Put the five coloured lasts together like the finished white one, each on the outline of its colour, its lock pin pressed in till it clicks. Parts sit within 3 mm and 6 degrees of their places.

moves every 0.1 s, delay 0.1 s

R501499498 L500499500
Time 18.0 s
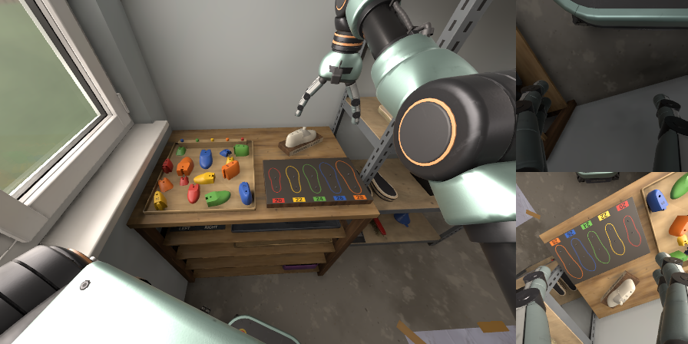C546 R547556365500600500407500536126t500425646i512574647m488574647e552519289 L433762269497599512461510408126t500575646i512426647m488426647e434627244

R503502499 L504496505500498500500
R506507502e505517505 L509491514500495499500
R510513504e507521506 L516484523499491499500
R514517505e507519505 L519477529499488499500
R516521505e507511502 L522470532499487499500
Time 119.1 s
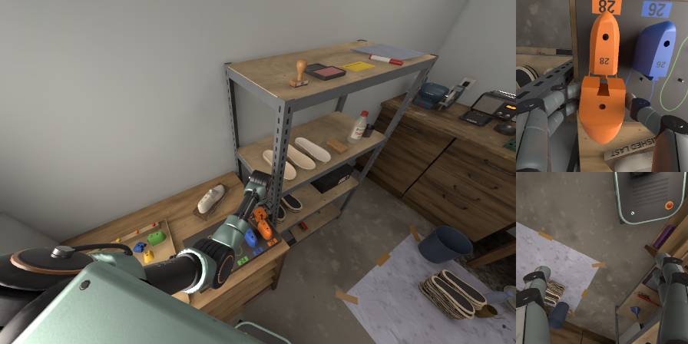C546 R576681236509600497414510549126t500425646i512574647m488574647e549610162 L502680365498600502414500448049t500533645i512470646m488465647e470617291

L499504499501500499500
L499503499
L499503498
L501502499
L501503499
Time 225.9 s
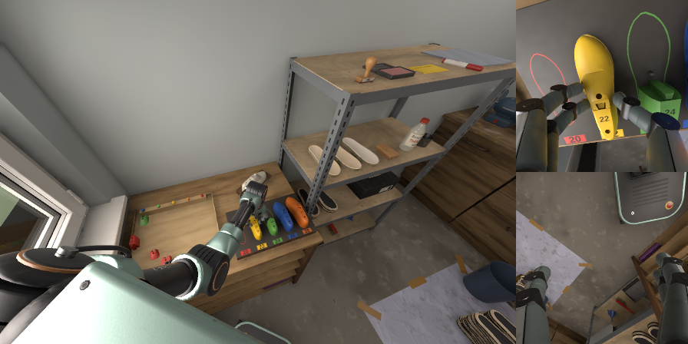C546 R576681237510600497414510549126t500425646i512574647m488574647e549610163 L498691360497600501600503505031t500522646i512469646m488478647e467620288

Lt500504500i500495500m500496500
Lt500512499i500491500m500489499
Lt500518500i500484500m500483499
Lt500517500m500484499
Li500493500m500490500
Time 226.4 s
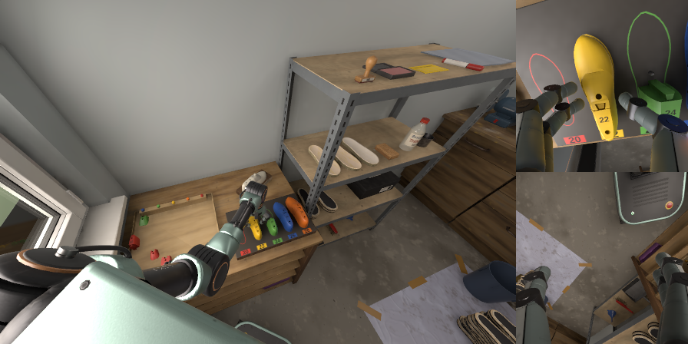C546 R576681236509600497414510549126t500425646i512574647m488574647e549610162 L498691360497600501600503505053t500533646i512459647m488467647e467620288

Li500501500
Li500504500
Li500505500
L500498500i500504500
hold
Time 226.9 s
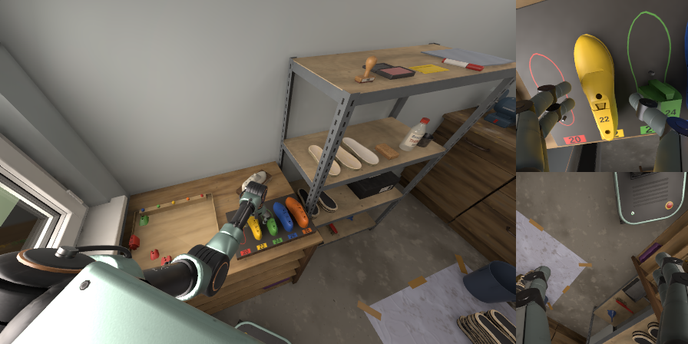C546 R576681236509600497414510549126t500425646i512574647m488574647e549610162 L498691360497600501600503505070t500544646i512456647m488458647e467620288

L500497499
L499496499
L499492499
L498487499
L490484498
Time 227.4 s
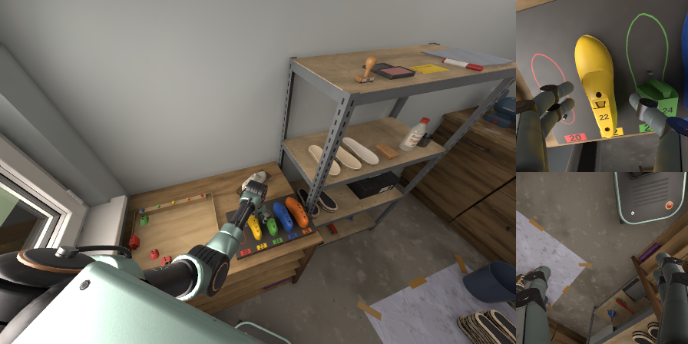C546 R576681236509600497414510549126t500425646i512574647m488574647e549610163 L498689360497600501600503505069t500544646i512457647m488458647e467620288

L478482496
L463484495499503500500
L450488494498508500500
L441493493497513500500
L437496492496517500500
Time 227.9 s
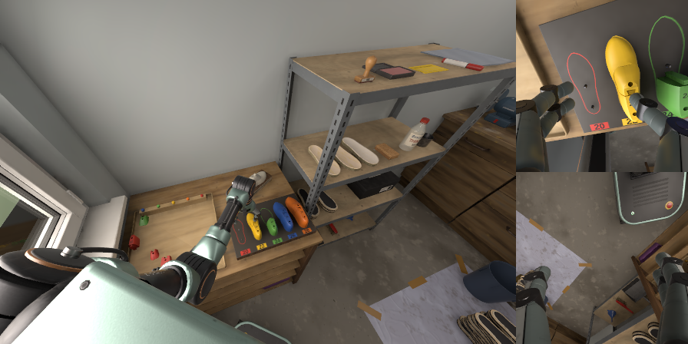C546 R576681236509600497414509549126t500425646i512574647m488574647e549610163 L480681358497600500600503498069t500544646i512457647m488457647e451624284

L434498492496518500500
L434498492496519500500
L435499492496519500500
L435499492496519501500
L434499491496519501500
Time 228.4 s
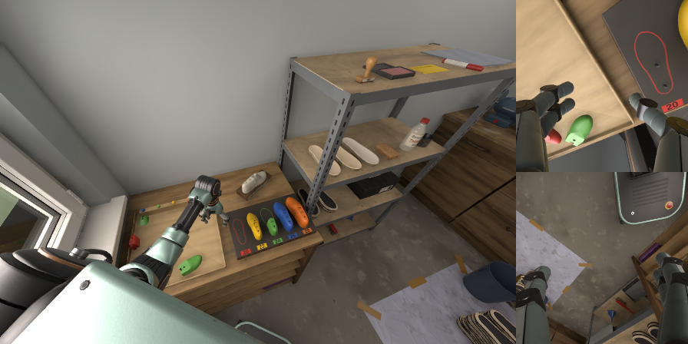C546 R577681236509600497414510549126t500425646i512574647m488574647e549610163 L446681355496600494593502464069t500544646i512457647m488457647e421621283

L436499491497518501500
L435499492497518502500
L436499492497518502500
L436499492497519502500
L436499491497518502500
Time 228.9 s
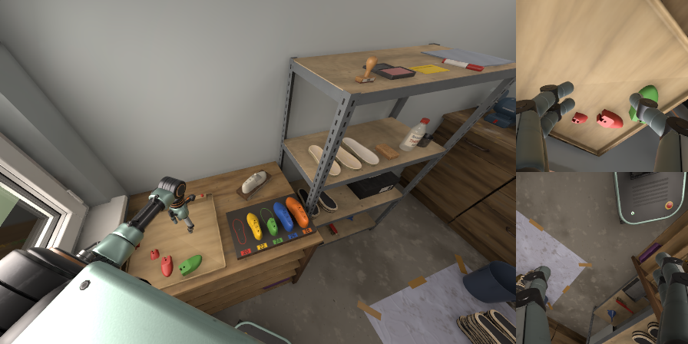C546 R577681236510600497414510549126t500425646i512574647m488574647e550610163 L415681351491599490578501438069t500544646i512457647m488457647e401610281

L435499491497518503500
L436500492498519503500
L438502492498519503500
L438503491498518503500
L445508492498517503500
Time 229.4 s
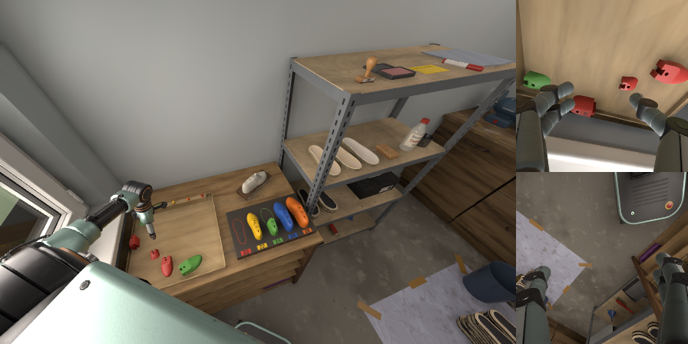C546 R577681237510600497414510549126t500425646i512574647m488574647e550610163 L381681348483598490552500415069t500544646i512457647m488457647e385596279

L454515494499515503500
L471520494500509502500
L484522493500504502500
L495516495500501501500
hold
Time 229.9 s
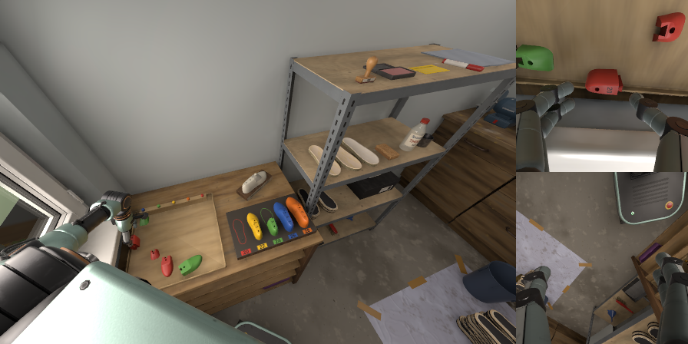C546 R577681236510599497414510549126t500425646i512574647m488574647e550610163 L360690344478597492534500406069t500544646i512457647m488457647e385596280

hold
hold
L500499499
hold
L500500499
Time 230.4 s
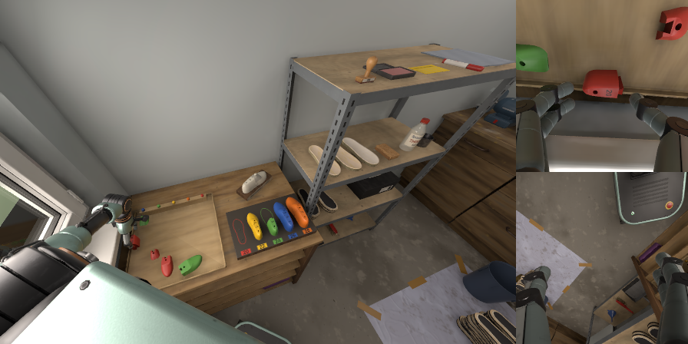C546 R577681236510599497414510549126t500425646i512574647m488574647e550610163 L359692344477597492533500406069t500544646i512457647m488457647e386597280

L499506497
L497512495
L498516495
L498516497
L499513498
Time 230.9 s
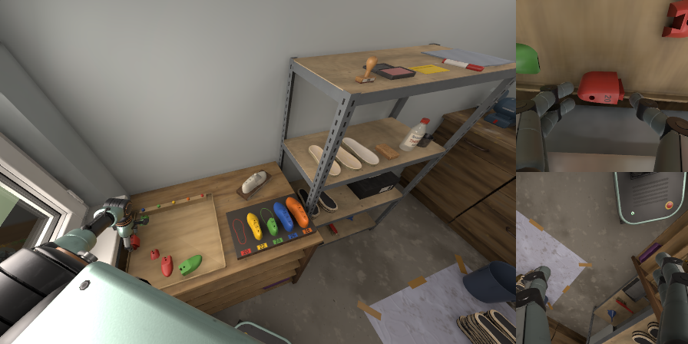C546 R577681237510599497414510549126t500425646i512574647m488574647e550610163 L358699342478597492534500406069t500544646i512457647m488457647e390601282

L500508499
L502504499
hold
hold
hold
hold
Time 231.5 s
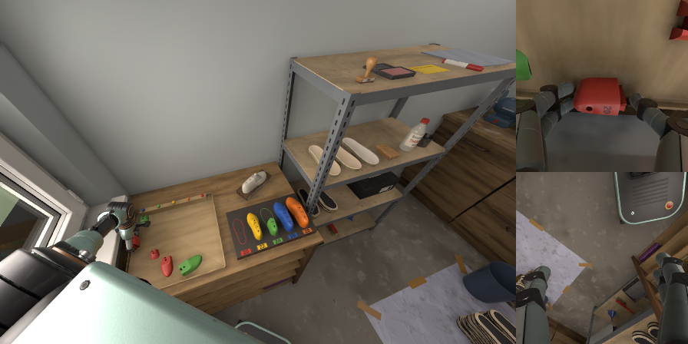C546 R577681236510599497414510549126t500425646i512574647m488574647e550610163 L358701342477597492533500406069t500544646i512457647m488457647e392603283

hold
hold
L501498500
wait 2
Lt500499500i500501500m500501500
Lt500495500i500505500m500505500
hold
Lt500495500i500505500m500505500
Lt500495500i500505500m500505500
Lt500495500i500505500m500505500
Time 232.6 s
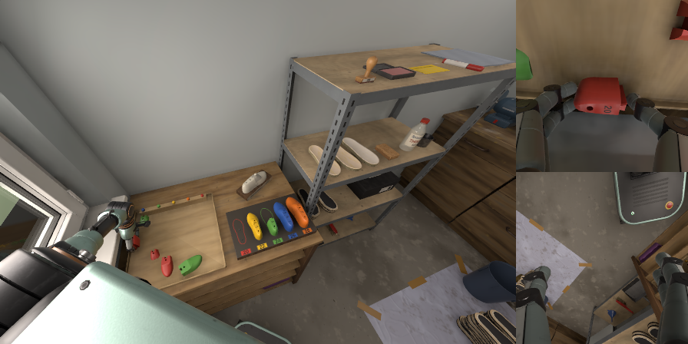C546 R577681236510599497414510549126t500425646i512574647m488574647e550610163 L358701342477597492533500406060t500539646i512462647m488462647e392602283

Lt500495500i500505500m500505500
Lt500499500i500501500m500501500
Lt500492498i500506499m500506499
Lt500484496i500512498m500512497
Lt500479494i500516496m500516496
L501496500t500480495i500516497
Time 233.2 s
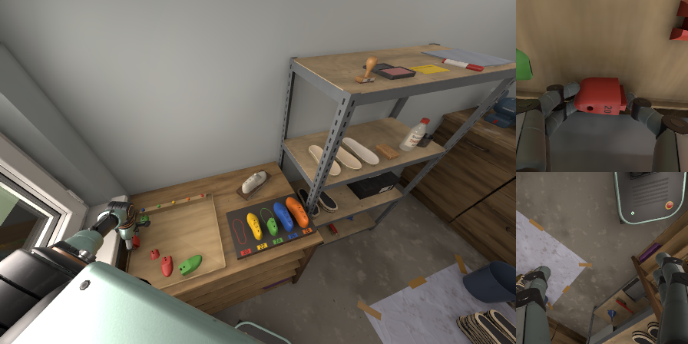C546 R577681236510599497414510549126t500425646i512574647m488574647e550610163 L358701342477597492533500406052t500535645i512465647m488466647e392602283

L502492500t500479495i500517497m500516497
L506487504
L513483509t500480495
L523482510500506500500
L533483505500514500500
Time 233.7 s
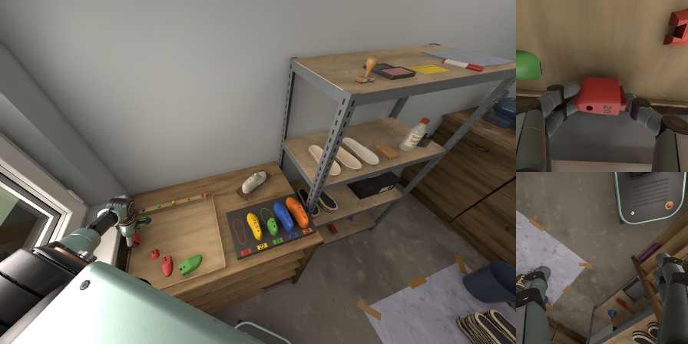C546 R577681237510599497414510549126t500425646i512574647m488574647e550610163 L360697345477597492533500406051t500534645i512465647m488467646e390601282

L543486500500525500500
L548490498500534500500
L552493498500539500500
L553495499500540499500
L553496499500542499500
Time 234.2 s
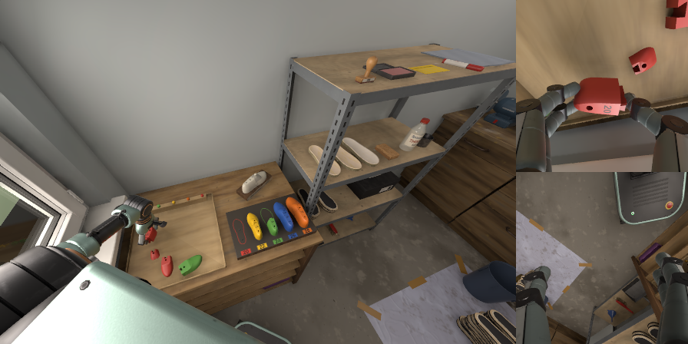C546 R577681237510599497414510549126t500425646i512574647m488574647e550610163 L382691346475597504486500401051t500534645i512465647m488467646e386600273

L552497499500542500500
L551497499500540500500
L551497499500540500500
L551497500500541500500
L552498500500541500500
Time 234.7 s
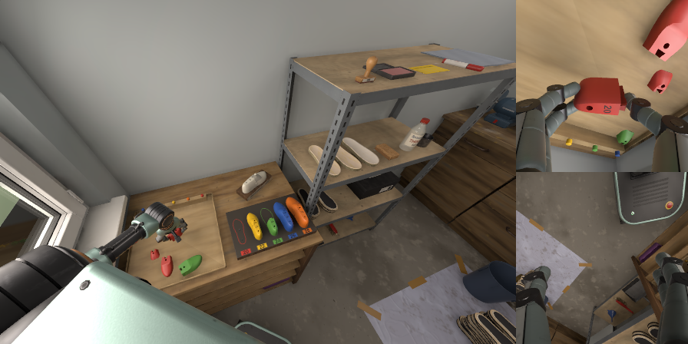C546 R577681237510599497414510549126t500425646i512574647m488574647e549610163 L410689346485597519422500438051t500534645i512465647m488467646e391606265

L551497500500541500500
L551497500500541500500
L551497501500542500500
L551497501500542500500
L552497501500542500500
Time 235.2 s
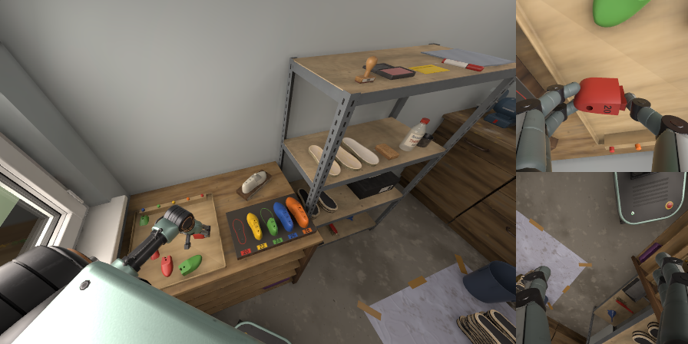C546 R577681237510599497414510549126t500425646i512574647m488574647e549610163 L440688346504597524401500517051t500534645i512465647m488467646e407619261

L551498500500541500500
L551498500500541500500
L550498501500540500500
L546499501500538500500
L541501501500534500500
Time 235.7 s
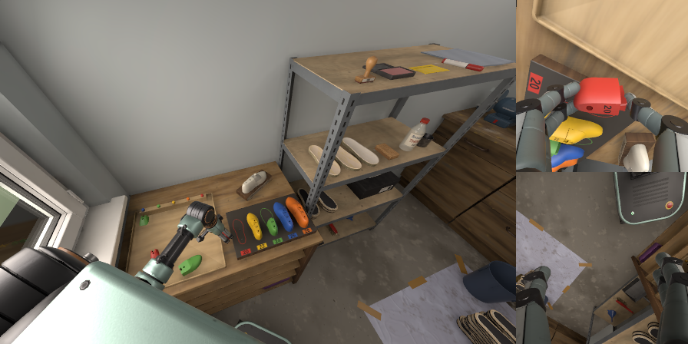C546 R577681237510600497414510549126t500425646i512574647m488574647e549610163 L467688346519597515439500579051t500534645i512465647m488467646e428627264

L534503500500526500500
L528505500500516500500
L517504499500507500500
L507501499
hold
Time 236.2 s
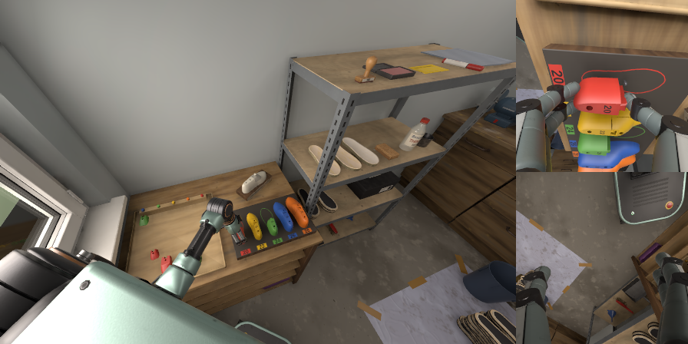C546 R576681236510600497414510549126t500425646i512574647m488574647e549610163 L481690346523597508468500595051t500534645i512465647m488467646e439628267

L499499500500500500500
hold
hold
hold
hold
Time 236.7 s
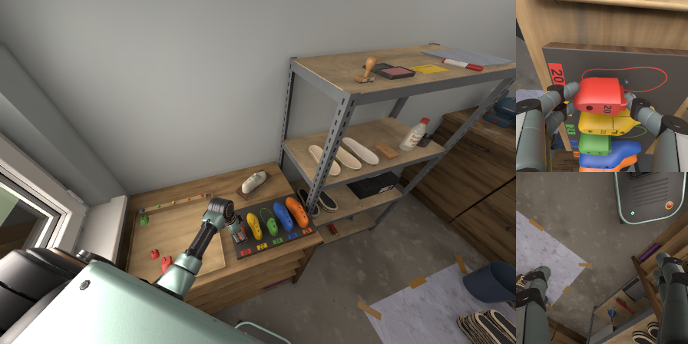C546 R577681236510600497414510549126t500425646i512574647m488574647e549610163 L481690346523597508468500595051t500534645i512465647m488467646e440628267

L499500499
hold
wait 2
L499500499
L499502499498499502500
L499504499
